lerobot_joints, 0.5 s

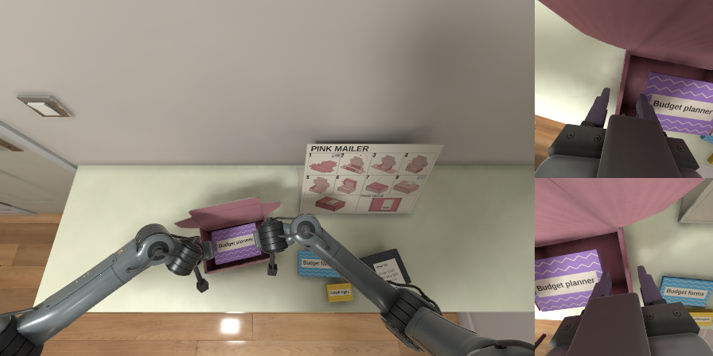R joints 3 11 -37 99 -53 -83 90, 345 -43 104, 17 2 -99, 1 -100 -2, 49. L joints 33 42 -73 106 -64 -53 133, 346 173 103, 18 0 -98, 0 -100 0, 49. Torso joints 720. Base. Head -12 68. Camera 216 -12 928, 37 -8 -92, -21 -98 0
{"right_j1.pos": 2.7, "right_j2.pos": 11.2, "right_j3.pos": -36.7, "right_j4.pos": 98.8, "right_j5.pos": -52.7, "right_j6.pos": -83.1, "right_j7.pos": 90.1, "right_grip.pos": 52, "left_j1.pos": 33.1, "left_j2.pos": 41.8, "left_j3.pos": -73.3, "left_j4.pos": 106.1, "left_j5.pos": -64.1, "left_j6.pos": -52.6, "left_j7.pos": 133.4, "left_grip.pos": 52, "t1.pos": 719.7, "forward.pos": 0.0, "left.pos": 0.0, "turn_left.pos": 0.0, "pan.pos": -11.9, "tilt.pos": 67.5}

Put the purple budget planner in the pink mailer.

{"right_j1.pos": 11.5, "right_j2.pos": 17.5, "right_j3.pos": -53.8, "right_j4.pos": 88.2, "right_j5.pos": -37.6, "right_j6.pos": -68.8, "right_j7.pos": 90.4, "right_grip.pos": 53, "left_j1.pos": 31.4, "left_j2.pos": 39.3, "left_j3.pos": -79.4, "left_j4.pos": 95.4, "left_j5.pos": -45.5, "left_j6.pos": -49.4, "left_j7.pos": 118.8, "left_grip.pos": 54, "t1.pos": 719.7, "forward.pos": 0.0, "left.pos": -0.1, "turn_left.pos": 0.0, "pan.pos": -11.9, "tilt.pos": 67.5}
